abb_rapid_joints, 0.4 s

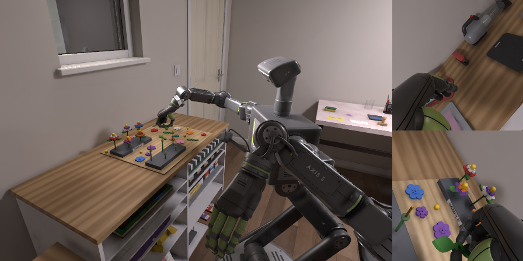R joints 81 75 -66 106 74 -73 29, 498 -376 137, 1 0 -100, 100 3 1, 3, tips 18 34 106, 18 59 108, 6 45 65, -10 42 57, -22 41 52. L joints 86 93 -47 124 76 -108 62, 336 455 236, 0 0 -100, -77 -64 0, 96, tips 15 12 123, 21 -106 124, 4 -106 125, -13 -107 122, -28 -104 102. Torso joints 362. Base. Camera 449 826 637, -10 -91 -40, -99 10 1
T_ROB_R: MoveAbsJ [80.7,75.0,-65.5,106.1,73.8,-72.5,29.3], vmax, fine, tool0;
T_ROB_R: g_MoveTo 3.0;
T_ROB_R: Set_thumb [17.8,33.6,106.0];
T_ROB_R: Set_index [18.3,58.5,107.6];
T_ROB_R: Set_middle [6.4,44.7,64.6];
T_ROB_R: Set_ring [-10.1,42.0,57.4];
T_ROB_R: Set_little [-21.7,41.4,52.4];
T_ROB_L: MoveAbsJ [85.9,92.9,-47.4,124.2,76.0,-107.6,61.6], vmax, fine, tool0;
T_ROB_L: g_MoveTo 96.0;
T_ROB_L: Set_thumb [15.0,12.0,123.1];
T_ROB_L: Set_index [21.1,-105.6,124.2];
T_ROB_L: Set_middle [4.0,-106.2,125.3];
T_ROB_L: Set_ring [-12.6,-106.9,121.5];
T_ROB_L: Set_little [-28.2,-104.4,102.2];
Set_torso [362.4];
Set_base [0.0,0.0,0.0];

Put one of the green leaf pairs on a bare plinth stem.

T_ROB_R: MoveAbsJ [83.5,72.4,-67.5,115.3,63.9,-84.7,55.8], vmax, fine, tool0;
T_ROB_R: g_MoveTo 0.0;
T_ROB_R: Set_thumb [18.4,35.6,104.7];
T_ROB_R: Set_index [19.2,55.5,106.1];
T_ROB_R: Set_middle [6.4,44.7,64.5];
T_ROB_R: Set_ring [-10.4,41.4,57.8];
T_ROB_R: Set_little [-21.1,40.6,52.1];
